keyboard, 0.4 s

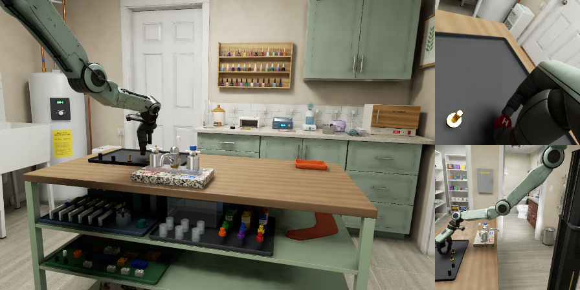R -366 275 1376, -1 100 -1, -38 0 92, 8, tips 20 37 148, 21 75 150, 8 54 76, -13 52 68. Base. Camera 1143, 0 17 99, 100 -2 0

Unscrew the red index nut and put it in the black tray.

> a1 f19 w3 e1 x8
